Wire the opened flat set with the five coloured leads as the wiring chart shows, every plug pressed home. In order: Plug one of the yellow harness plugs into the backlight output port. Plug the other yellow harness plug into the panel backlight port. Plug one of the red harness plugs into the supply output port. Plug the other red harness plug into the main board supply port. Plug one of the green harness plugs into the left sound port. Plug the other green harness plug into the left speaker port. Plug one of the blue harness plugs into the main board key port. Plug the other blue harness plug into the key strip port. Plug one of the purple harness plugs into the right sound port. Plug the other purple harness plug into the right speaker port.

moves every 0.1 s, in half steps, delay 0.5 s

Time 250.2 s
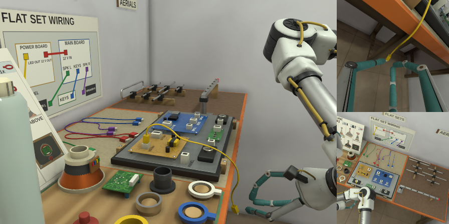C516 R554600397450562561558472576016t500471700i506503699m494503700e575506425

R466534531
R475526527
R482520522
R487514517
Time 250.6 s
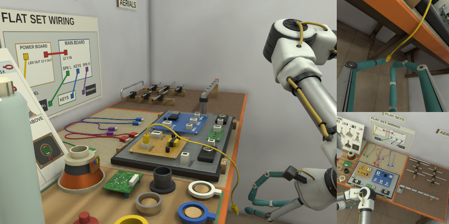C516 R553601397450562561559473576016t500471700i506503699m494503700e575506425

R491508510
hold
hold
hold
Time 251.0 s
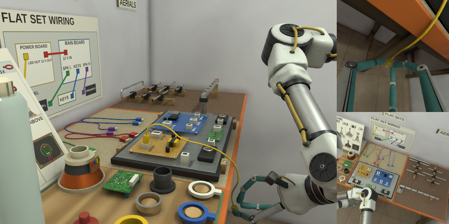C516 R547606402451561562561473574016t500471700i506503699m494503700e575509428

hold
hold
hold
R502498500
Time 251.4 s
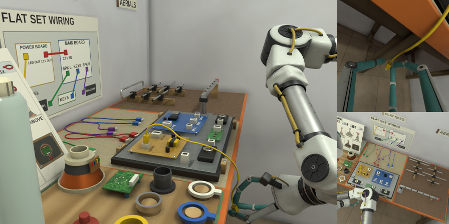C516 R545608404451561562561474574016t500471700i506503699m494503700e575509429

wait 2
Rt500511501
hold
Rt500512500
Rt500514498
Rt500514498i499500500
Rt500515498i498498500m501497499
Rt500516496i498494499m502493498
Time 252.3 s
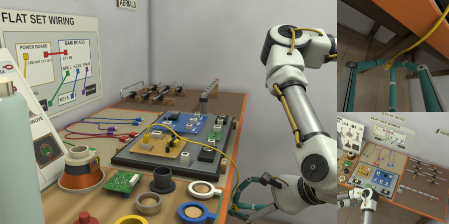C516 R545608404451561562561474574013t500474700i506503699m494503700e575509430

Rt500519494i497490498m503489497
Rt500522492i497485497m504484496
Ri497482496m504481495
hold
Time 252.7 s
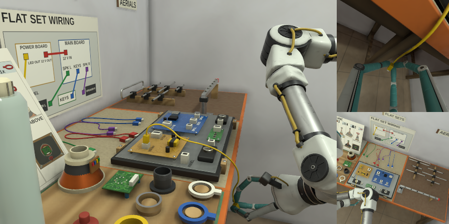C516 R545608404451561562561474574008t500487701i506506700m494507700e575509430

hold
Rt500509496i498499499m505496498
R502498499t500511494i497500498m507494497
R518484492t500513494i496499497m510492496
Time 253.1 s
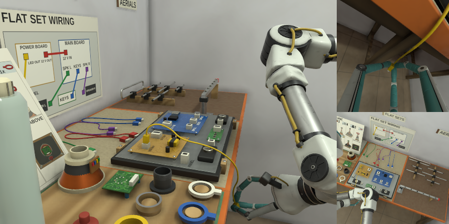C516 R545608404451561562561474574007t500489702i506507700m493507700e575509430

R541468486t500517493i495496497m511488495
R562436474500496502500t500520492i494493497m513484493
R575410465499492504500t500519493i493490497m513481492
R566384461500488506500e507408471
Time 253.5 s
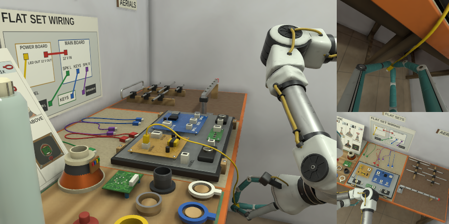C516 R545608404451561562561474574007t500488702i507504700m492506700e575509430

R547366460502484507500e519372459
R526356461502482509500e532346456
R511352464502482509500e539352475
R501352463502480509500e550352484
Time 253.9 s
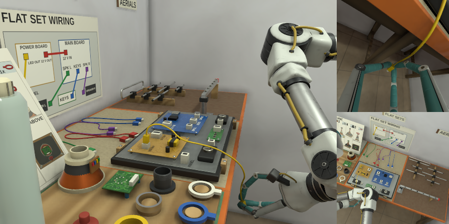C516 R550604402451561562561474575007t500490699i507506699m493508700e575508429

R494352466504480509500e557360494
R473358466503478511500
R452366469503478511500
R417396477503478511500
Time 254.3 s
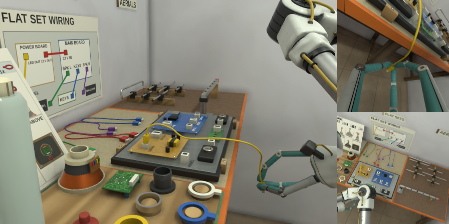C516 R558585396443559557556476580006t500490700i506505700m493507700e577490424

R386428488501478511500
R365458497501480513500
R355476501501480513500t500507500i498496500m503493499
R352500506503480511500t500510499i498494500m505490498e485532544
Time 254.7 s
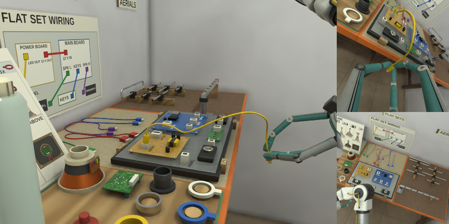C516 R556562390434556551547478585006t500490700i506505700m493507700e585468422

R355522511503480511500t500514497i497493499m507487496
R377542514502484509500t500518494i496491498m509484494
R403554515t500521492i495490496m511482492
R442546510501492504500i494489495m512481492
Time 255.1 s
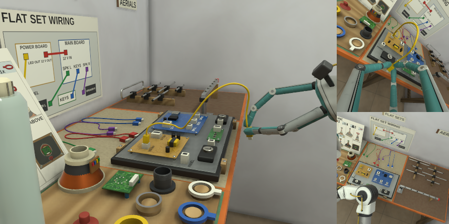C516 R540548387426552543539480590006t500490700i506505700m493507700e590460428

hold
R489514501
hold
hold
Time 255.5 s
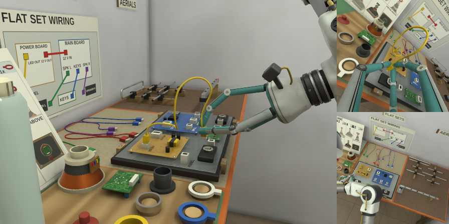C516 R517550388420547537531480593006t500489702i506505701m492506701e587465434

hold
R504502493506500501500
R507506489512498503500
R505510489
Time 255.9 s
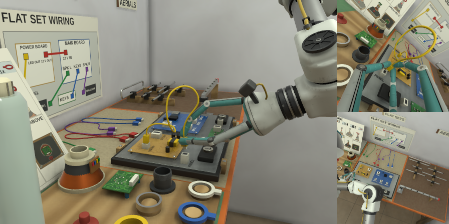C516 R509556390418545534528480594006t500489702i506504700m492505700e585469435

R501510494508500502500
R500508500
R500506502
R500504502
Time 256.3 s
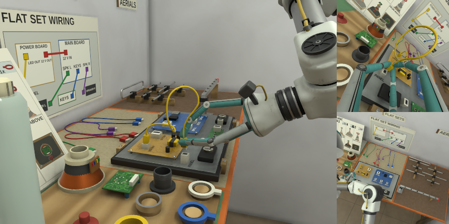C516 R509556390418545534528480594006t500489702i506504700m492505700e585470435

R498504501
R498504500
R500504498
R500504498
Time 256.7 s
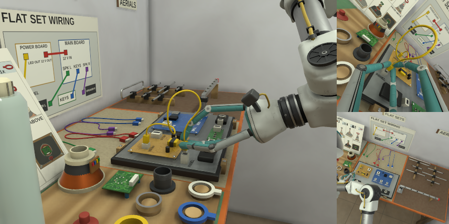C516 R510558389417542536528476593006t500489702i506504700m492505700e584471431

hold
hold
hold
R502502499
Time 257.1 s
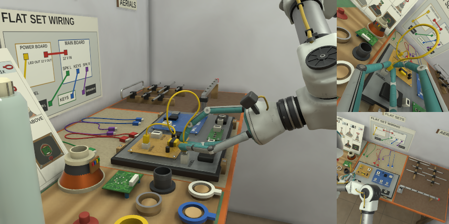C516 R509558389417542536528476593006t500489702i506504700m492506700e584471431

R503504497
R503506497
R503508497
Rt500508496i498499500m503495499
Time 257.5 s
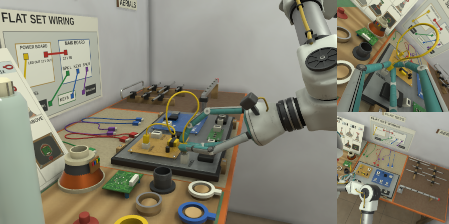C516 R509559389417542536528476593006t500489702i507504700m493506700e584472431

Rt500509495i496498499m504493498
Rt500511495i494496499m505490497
Rt500515493i492493497m506486495
Rt500519493i490491496m506482494
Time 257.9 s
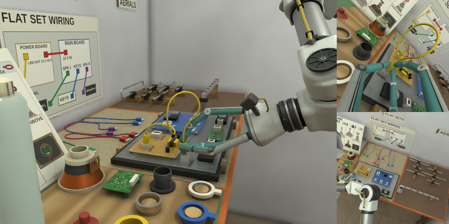C516 R510559389417542536528476593006t500489702i507504700m493506700e583472431

R505504497t500520492i488489494m507479492
hold
hold
R507508496
